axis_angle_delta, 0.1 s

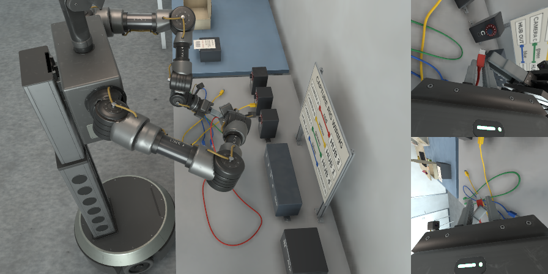R 538 -99 937, 22 72 -66, 19 -69 -70, 28. L 515 -83 919, 76 -36 -54, 17 -69 70, 15. Base. Camera 68 -1086 2139, 22 59 -78, 94 -35 0

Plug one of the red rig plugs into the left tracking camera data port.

right position: -0.6 -2.3 1.5; rotation: -0.83 -0.45 -0.31 4.3
left position: 1.4 2.5 -0.6; rotation: 0.83 -0.02 -0.56 5.4; gripper: 0.0
base: 0.0 0.0 0.0
